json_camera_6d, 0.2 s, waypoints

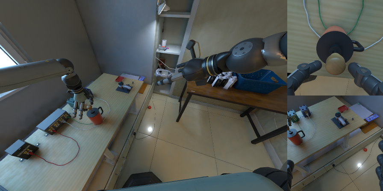R 123 -86 424, -51 2 86, 76 -47 46, 126, tips 0 -75 145, 23 74 147, 0 74 147, -23 74 147. L -387 74 676, -1 70 72, 29 -68 67, 40, tips 0 30 145, 23 -100 131, 0 -29 147, -23 -99 132. Base. Camera 740, 0 -70 -71
{"right": {"position": [0.123, -0.086, 0.424], "rotation": [-0.410, -0.885, -0.222, 0.759, -0.465, 0.455], "gripper": 0.126, "thumb": [0.000, -0.075, 0.145], "index": [0.023, 0.074, 0.147], "middle": [0.000, 0.074, 0.147], "ring": [-0.023, 0.074, 0.147]}, "left": {"position": [-0.387, 0.074, 0.676], "rotation": [-0.957, -0.211, 0.199, 0.290, -0.684, 0.670], "gripper": 0.040, "thumb": [0.000, 0.030, 0.145], "index": [0.023, -0.100, 0.131], "middle": [0.000, -0.029, 0.147], "ring": [-0.023, -0.099, 0.132]}, "base": [0.000, 0.000, 0.000]}

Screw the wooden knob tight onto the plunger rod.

{"right": {"position": [0.123, -0.086, 0.424], "rotation": [-0.410, -0.884, -0.223, 0.759, -0.466, 0.455], "gripper": 0.126, "thumb": [0.000, -0.075, 0.145], "index": [0.023, 0.074, 0.147], "middle": [0.000, 0.074, 0.147], "ring": [-0.023, 0.074, 0.147]}, "left": {"position": [-0.387, 0.074, 0.676], "rotation": [-0.987, 0.114, -0.111, -0.159, -0.711, 0.685], "gripper": 0.041, "thumb": [0.000, 0.030, 0.145], "index": [0.023, -0.103, 0.129], "middle": [0.000, -0.028, 0.147], "ring": [-0.023, -0.102, 0.130]}, "base": [0.000, 0.000, 0.000]}
